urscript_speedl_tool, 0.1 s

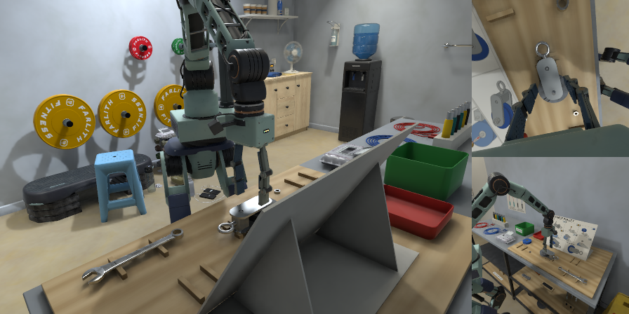R 23 323 640, 0 100 -1, -69 0 73, 66. Base. Camera 424, -1 35 94, 100 4 0

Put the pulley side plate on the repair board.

speedl(in_tool([0.001, 0.000, 0.030, 0.00, 0.00, 0.00]), a=5)
rq_move(134)
set_base([0.000, 0.000, 0.00])
